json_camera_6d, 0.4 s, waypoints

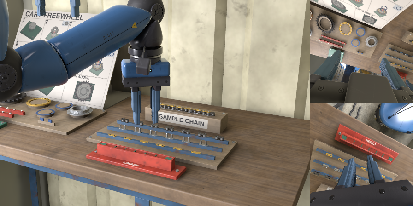R -19 29 909, 0 95 31, -99 5 -15, 28. L -265 -250 1165, 0 95 31, 95 10 -29, 94. Base. Camera 420, 0 -95 -31
{"right": {"position": [-0.019, 0.029, 0.909], "rotation": [0.161, 0.309, -0.937, -0.987, 0.047, -0.154], "gripper": 0.028}, "left": {"position": [-0.265, -0.250, 1.165], "rotation": [0.301, -0.297, 0.906, 0.954, 0.096, -0.285], "gripper": 0.094}, "base": [0.000, 0.000, 0.000]}

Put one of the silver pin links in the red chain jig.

{"right": {"position": [0.065, 0.050, 0.954], "rotation": [0.610, 0.246, -0.753, -0.792, 0.189, -0.580], "gripper": 0.017}, "left": {"position": [-0.265, -0.250, 1.165], "rotation": [0.301, -0.298, 0.906, 0.954, 0.096, -0.285], "gripper": 0.094}, "base": [0.000, 0.000, 0.000]}
